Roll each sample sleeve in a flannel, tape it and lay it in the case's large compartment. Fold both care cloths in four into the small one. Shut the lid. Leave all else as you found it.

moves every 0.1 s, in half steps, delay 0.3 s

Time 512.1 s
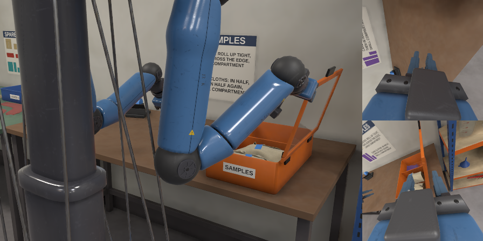C515 R589550503543536582581524447049e501570427 L497590599535577554457564436021e434571506

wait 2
R498498502
hold
R500500500
hold
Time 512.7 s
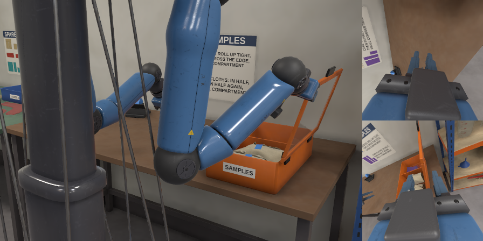C515 R589550503544536582581524446049e501570428 L497590599535577554457564436021e434571505

R500500500 L500500500
R502500502500500500496
R511506517502500500500
R522510531504500500491
R526512536504502500500
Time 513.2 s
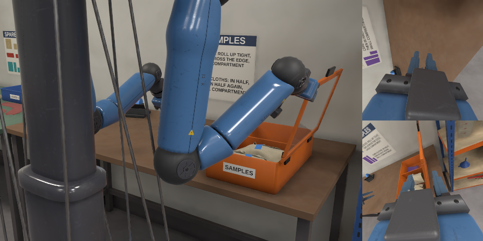C515 R589550504544536582581524446049e501570427 L497590599535577554457564436021e434571505

R526514536504502498489
R522514535
R518512533500500500496
R516510531500500500500
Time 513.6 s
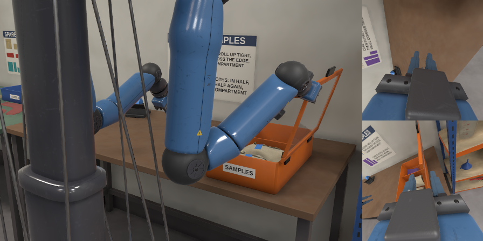C515 R594552510545534583580525446036e505571429 L497590599535577554457564436021e434571505

R514510527
R509506517
hold
R500500500
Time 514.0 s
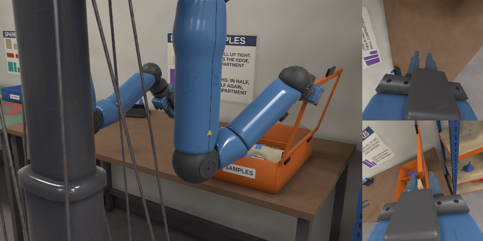C515 R598555518545533583581525447032e510572431 L497590599535577554457564436021e434571505

hold
R498500500500500500496
hold
hold
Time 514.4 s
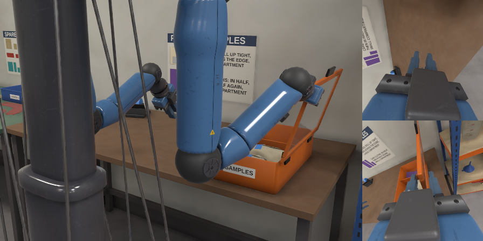C515 R599556519545533583581525446032e512572432 L497590599535577554457564436021e434571505

hold
R500498500500500500496
hold
R500498498500500500496
